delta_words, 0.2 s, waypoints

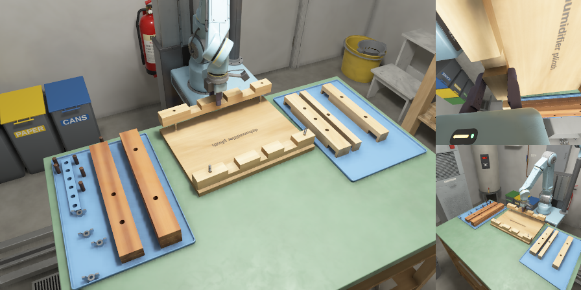R 1 720 962, 0 100 0, 47 0 -88, 37. Base. Camera 821, 0 69 72, 100 0 0

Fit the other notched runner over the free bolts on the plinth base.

R down 35 tipaway 0 close 37 B500501500
